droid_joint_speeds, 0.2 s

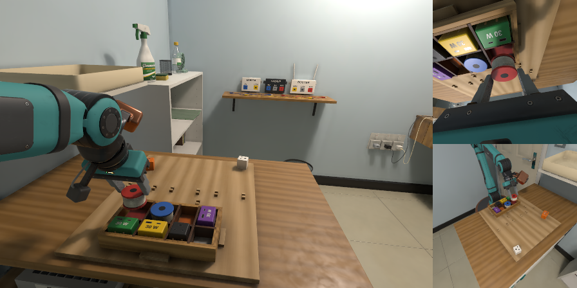R joints 6 -27 131 3 47 -6, 480 -36 107, 48 -1 -87, 2 100 0, 53. Camera 58 -268 402, 92 9 -37, 11 -99 3

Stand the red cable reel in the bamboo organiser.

[-0.01, 0.02, 0.10, 0.00, -0.12, 0.00, 0.53]
